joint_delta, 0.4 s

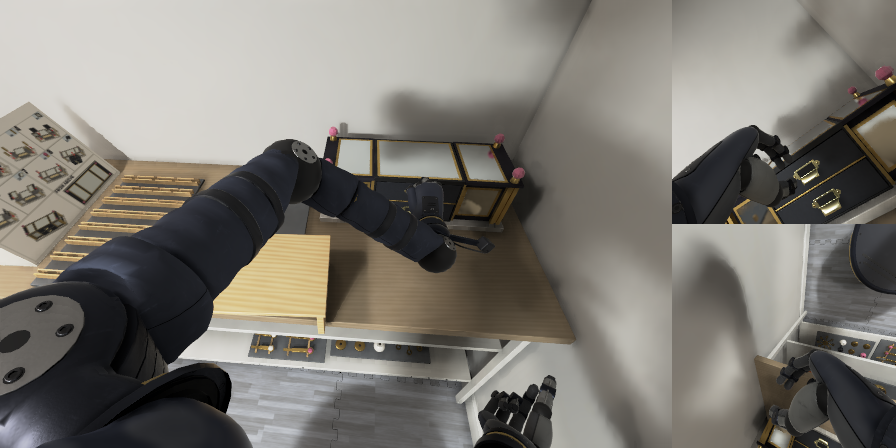R joints 4 25 -60 136 -38 -100 -124, 399 -139 175, 99 -16 3, 0 -14 -99, 30, tips 15 24 124, 24 69 125, 6 69 125, -10 40 66, -21 39 59. L joints 81 17 -121 78 4 -90 124, 711 175 174, 65 36 -67, -59 -32 -75, 19, tips 15 -30 125, 24 -64 125, 6 -63 126, -10 -40 66, -22 -39 59. Torso joints 761. Base. Head 34 46. Camera 117 44 674, 58 38 -72, 55 -83 0

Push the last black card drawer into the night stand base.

R501499500500500499499501t500500500m500500500r500500500l500500500 L466473487357492606520484t500492500i500508500m500510500r500501500l500500500 B500500500 E499500
